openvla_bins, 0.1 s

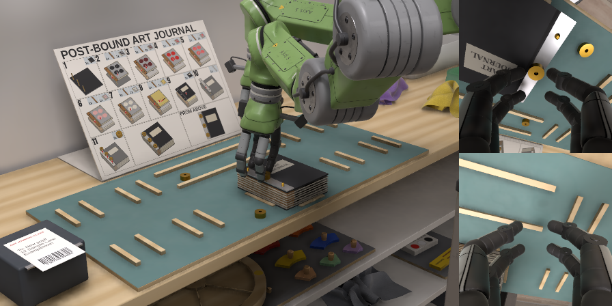R 71 -67 1578, 2 92 38, 53 -33 78, 32, tips 18 -24 147, 18 24 146, -18 24 146, -18 -24 147. L 54 31 1383, -9 90 43, -38 36 -85, 27, tips 19 22 147, 18 -22 147, -18 -22 146, -18 22 146. Base. Camera 626, -2 -92 -38

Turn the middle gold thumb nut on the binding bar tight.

128 128 128 128 128 128 64 128 128 128 128 128 128 128 128 128 128 128 128 128 129 128 128 128 128 41 128 124 128 128 132 128 128 131 128 128 124 128 128 128 128
